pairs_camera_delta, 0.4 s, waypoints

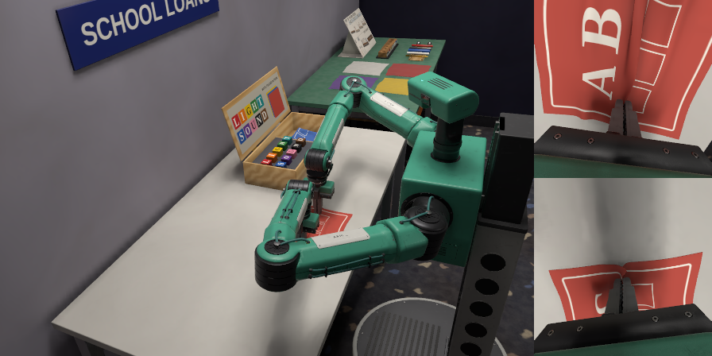R 186 118 1615, 7 86 51, 92 14 -36, 2. L 114 219 1458, 7 85 52, 92 14 -36, 2. Base. Camera 961, -7 -85 -52

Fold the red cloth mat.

R: position x=-1 y=-17 z=-11 rotation rx=+0.5 ry=+0.1 rz=-0.2 grip=+1 | L: position x=-2 y=-17 z=-11 rotation rx=-0.5 ry=+0.0 rz=+0.1 grip=+1 | base forward=+0 left=+0 turn_left=+0.0
